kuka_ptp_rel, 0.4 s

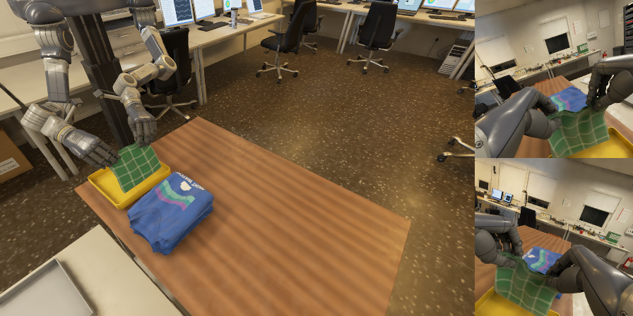R joints 47 42 -25 75 60 -64 -20, 630 -350 995, 34 40 -85, 93 1 38, 0, tips 16 37 126, 23 51 126, 4 52 127, -13 47 122, -28 49 110. L joints -27 62 -50 48 -6 -52 81, 628 -254 994, 35 -39 -85, -93 -1 -38, 0, tips 15 -40 123, 21 -55 125, 4 -54 125, -12 -50 122, -27 -52 109. Torso joints 608. Base. Camera 1293 -529 1514, -46 57 -68, 77 64 1

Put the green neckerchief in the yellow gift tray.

R: PTP_REL {A1 -0.60, A2 -0.22, A3 0.27, A4 -2.81, A5 0.77, A6 1.68, A7 -2.59}
L: PTP_REL {A1 -1.08, A2 -0.09, A3 0.04, A4 -3.52, A5 -1.11, A6 2.75, A7 1.47}
